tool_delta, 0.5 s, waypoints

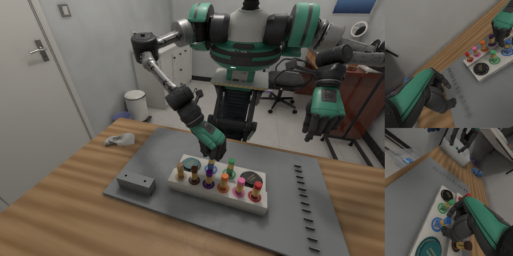R 62 412 413, -1 100 0, 91 1 -42, 15, tips 15 26 124, 15 68 126, 6 43 74, -10 40 66, -22 39 60. L 342 321 415, 0 100 1, 31 -1 95, 15, tips 15 -26 125, 16 -68 126, 6 -43 74, -10 -40 66, -21 -39 60. Base. Camera 1292, 0 59 81, 100 0 0

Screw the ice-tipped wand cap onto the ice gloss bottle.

R499501499500499395494t500504500i500494500m500500500r500500500l500500500 L500500500t500500500i500500500m500500500r500500499l500500500 B500500500
